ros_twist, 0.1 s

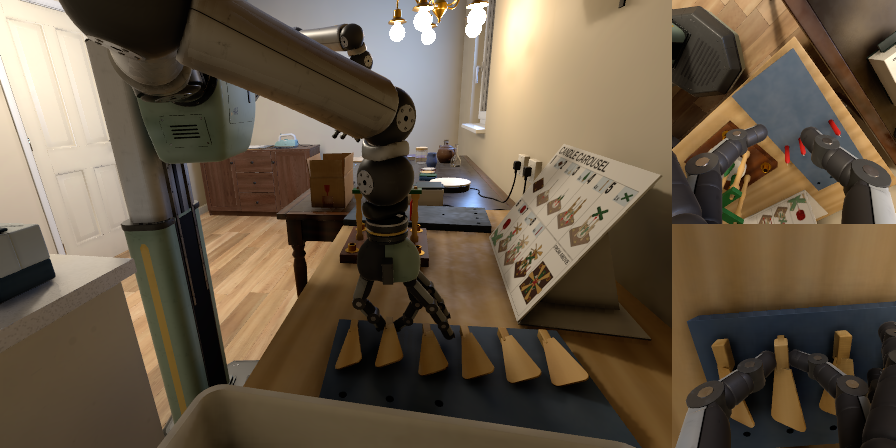R 447 -406 49, 3 3 -100, 99 -12 3, 8, tips 0 -15 144, 23 87 141, 0 11 146, -23 86 142. L 447 340 282, 1 0 -100, 83 56 1, 30, tips 0 25 145, 23 -102 129, 0 -23 147, -23 -101 130. Base. Camera 389 -868 371, -4 95 -32, 100 3 -5

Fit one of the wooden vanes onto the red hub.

right_twist: {linear: {x: -0.004, y: 0.013, z: 0.077}, angular: {x: 0.00, y: 0.00, z: 0.00}}
right_gripper: {position: 0.000}
right_thumb: {thumb_x: 0.000, thumb_y: 0.000, thumb_z: 0.000}
right_index: {index_x: 0.000, index_y: 0.000, index_z: 0.000}
right_middle: {middle_x: 0.000, middle_y: 0.000, middle_z: 0.000}
right_ring: {ring_x: 0.000, ring_y: 0.000, ring_z: 0.000}
left_twist: {linear: {x: 0.000, y: 0.000, z: 0.000}, angular: {x: 0.00, y: 0.00, z: 0.00}}
left_gripper: {position: 0.030}
left_thumb: {thumb_x: 0.000, thumb_y: 0.000, thumb_z: 0.000}
left_index: {index_x: 0.000, index_y: 0.000, index_z: 0.000}
left_middle: {middle_x: 0.000, middle_y: 0.000, middle_z: 0.000}
left_ring: {ring_x: 0.000, ring_y: 0.000, ring_z: 0.000}
cmd_vel: {linear: {x: 0.000, y: 0.000}, angular: {z: 0.00}}
